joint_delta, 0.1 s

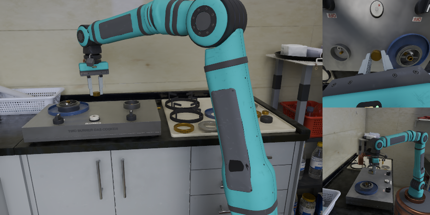R joints -43 10 89 0 81 27, 576 472 153, 0 0 -100, -26 97 0, 29. Camera -461 302 402, 95 -9 -30, -10 -99 -2

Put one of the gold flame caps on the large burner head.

R468566416503516532490
